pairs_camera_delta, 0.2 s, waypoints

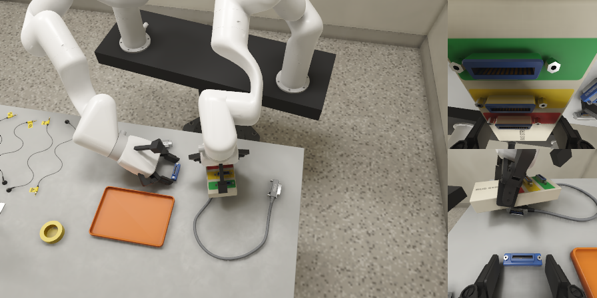R -164 61 1096, 83 41 39, -18 84 -51, 67. L -15 28 1065, -3 20 98, -99 9 -4, 79. Camera 987, 0 -53 -85

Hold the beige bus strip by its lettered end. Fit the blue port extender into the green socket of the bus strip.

R: position x=+0 y=+0 z=+0 rotation rx=-0.1 ry=-0.1 rz=+0.0 | L: position x=-12 y=-17 z=+10 rotation rx=-0.6 ry=-10.2 rz=-15.9 grip=-10
